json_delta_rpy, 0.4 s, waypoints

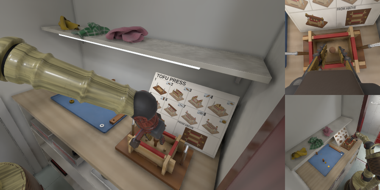R 626 -363 95, 47 7 -88, 12 -99 -1, 41. Base. Camera 278 -572 554, 64 56 -52, 69 -72 6

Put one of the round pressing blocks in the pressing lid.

{"arm": {"position": {"x": -0.6, "y": 4.2, "z": 31.8}, "grip": 0.32}, "base": {"forward": 0.1, "left": 0.0, "turn_left": 0.0}}
